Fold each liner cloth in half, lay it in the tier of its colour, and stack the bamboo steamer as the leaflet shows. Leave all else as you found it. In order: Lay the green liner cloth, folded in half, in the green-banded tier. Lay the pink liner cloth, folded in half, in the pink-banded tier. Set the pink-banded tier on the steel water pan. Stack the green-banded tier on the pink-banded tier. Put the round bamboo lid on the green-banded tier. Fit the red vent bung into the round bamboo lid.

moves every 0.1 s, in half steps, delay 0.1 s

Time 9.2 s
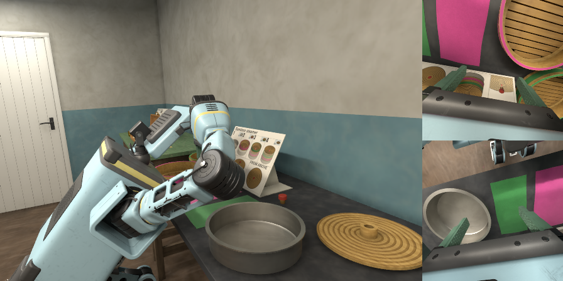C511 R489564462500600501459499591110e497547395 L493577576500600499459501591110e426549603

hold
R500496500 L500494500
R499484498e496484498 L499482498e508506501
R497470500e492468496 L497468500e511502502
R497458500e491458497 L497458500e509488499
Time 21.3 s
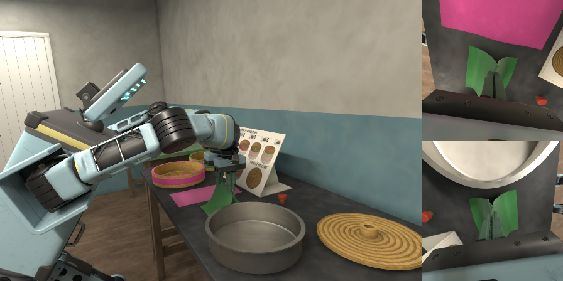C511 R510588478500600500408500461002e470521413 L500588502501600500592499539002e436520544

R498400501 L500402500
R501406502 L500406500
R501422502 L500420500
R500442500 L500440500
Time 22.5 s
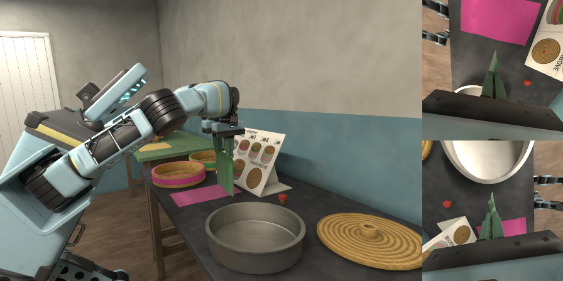C511 R509559478500600500408500461002e464511416 L500559502501600500592500539002e432510538

B501507502
R500500503 B501510502
B501513503
B502516504
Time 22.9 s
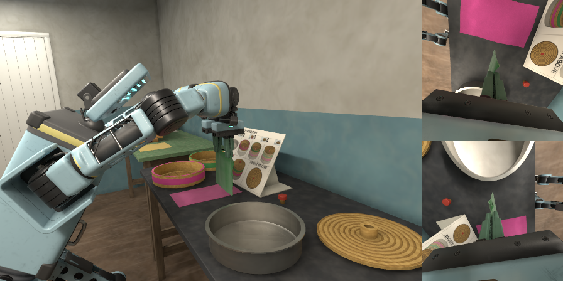C511 R509559481500600500408500460002e464511419 L499559505500600500592500539002e431510541

B502518504
B503521504
B503524505
B503526506
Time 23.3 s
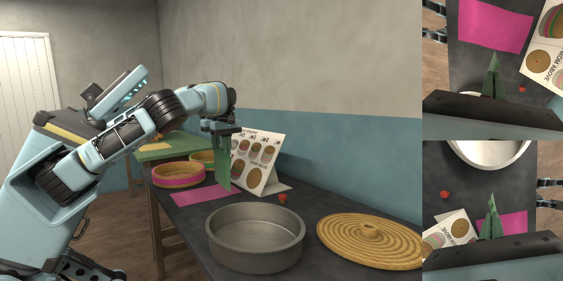C511 R508559491500600500409500459002e464511428 L498559515501600500591500541002e429510550

B503528507
B503531507
B503533507
B504534508
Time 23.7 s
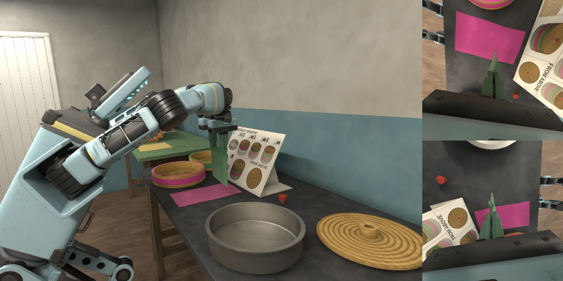C511 R505559506500600500409500458002e462511442 L495559530501600500591500542002e426510564

B504535509
B504537509
B504538508
B505539508
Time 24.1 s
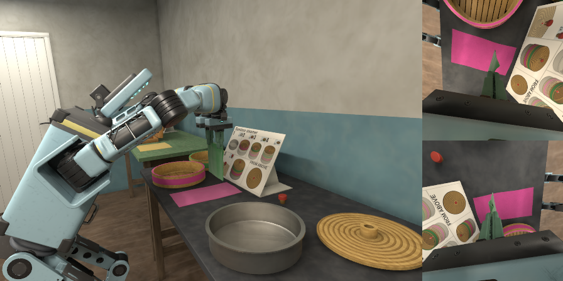C511 R502559525500600500411500455002e461511460 L491559548501600500590500545002e421510580

B505540509
B504540509
B504539509
B504539509
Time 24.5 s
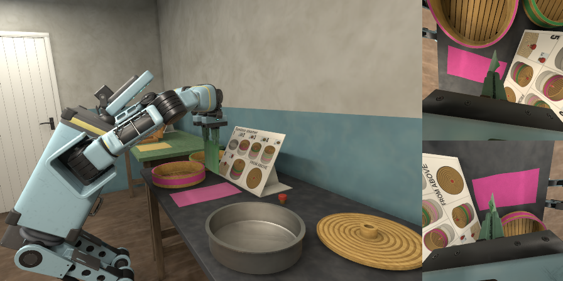C511 R498559546500600500412500453002e458511480 L486559569500600500588500547002e415510599

B504539509
B504539509
B504538509
B504537508
